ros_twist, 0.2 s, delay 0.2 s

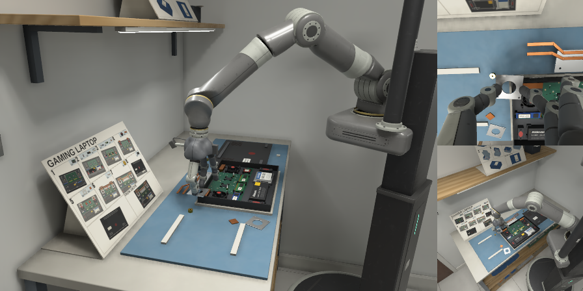R 392 564 86, 0 1 -100, 42 -91 -1, 35, tips 0 -29 176, 30 108 170, 0 29 178, -30 98 176. Base. Camera -390 1315 593, 64 -70 -32, -73 -68 2

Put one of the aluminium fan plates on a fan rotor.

twist: {linear: {x: -0.034, y: -0.116, z: -0.030}, angular: {x: 0.00, y: 0.00, z: 0.16}}
gripper: {position: 0.020}
thumb: {thumb_x: 0.000, thumb_y: 0.000, thumb_z: 0.000}
index: {index_x: 0.000, index_y: 0.000, index_z: 0.000}
middle: {middle_x: 0.000, middle_y: 0.000, middle_z: 0.000}
ring: {ring_x: 0.000, ring_y: 0.000, ring_z: 0.000}
cmd_vel: {linear: {x: 0.000, y: 0.000}, angular: {z: 0.00}}
